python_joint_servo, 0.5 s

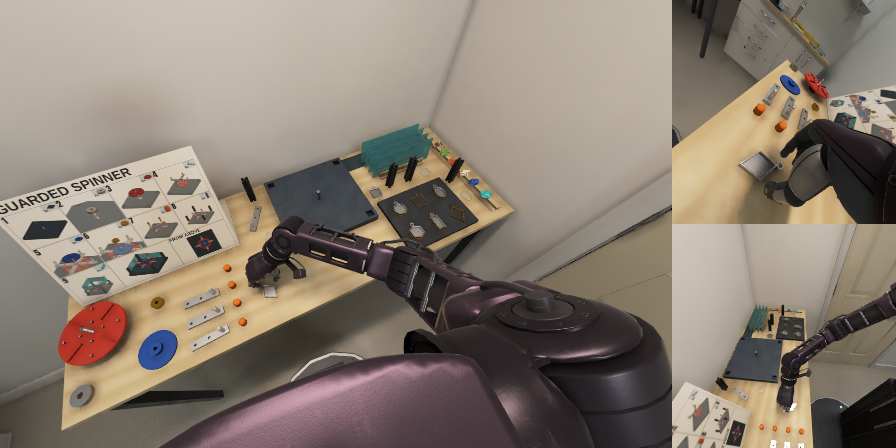R joints 31 14 -59 80 60 -60 -48, 402 72 887, 0 0 -100, -2 100 0, 22, tips 13 15 104, 13 63 105, 5 36 63, -8 34 56, -18 33 50. Torso joints 847. Base. Camera 116 -24 1554, 50 -17 -85, -33 -95 0
arm.servo_j([0.538, 0.250, -1.024, 1.405, 1.041, -1.044, -0.840])
arm.gripper.move(0.022)
arm.move_thumb(0.013, 0.015, 0.104)
arm.move_index(0.013, 0.063, 0.105)
arm.move_middle(0.005, 0.036, 0.063)
arm.move_ring(-0.008, 0.034, 0.056)
arm.move_little(-0.018, 0.033, 0.050)
torso.move(0.847)
base.move(0.000, 0.000, 0.000)

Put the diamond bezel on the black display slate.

arm.servo_j([0.509, 0.240, -1.037, 1.380, 1.029, -1.010, -0.864])
arm.move_middle(0.005, 0.036, 0.062)
arm.move_ring(-0.008, 0.034, 0.055)
